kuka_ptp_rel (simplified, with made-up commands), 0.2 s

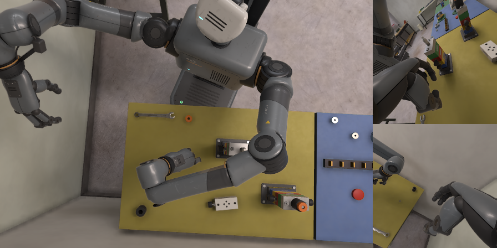R joints 66 94 -6 99 115 -103 23, 449 -334 472, -6 16 -99, 94 33 0, 61, tips 17 8 124, 27 85 125, 6 86 124, -13 40 66. L joints 119 37 -112 77 -47 110 4, 463 52 184, -1 0 -100, 71 -70 -1, 12, tips 17 -27 108, 26 -66 109, 6 -44 75, -13 -40 66. Torso joints 545. Base. Camera 411 36 1126, -8 -4 -100, -40 92 0

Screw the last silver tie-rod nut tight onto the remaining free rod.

R: PTP_REL {A1 -0.62, A2 0.25, A3 0.27, A4 0.22, A5 0.16, A6 0.35, A7 -0.11}
L: PTP_REL {A1 0.56, A2 -5.60, A3 -1.51, A4 -4.29, A5 -2.50, A6 -0.61, A7 -8.25}
L: GRIP(11.5)
SET_torso({t1 1.5})
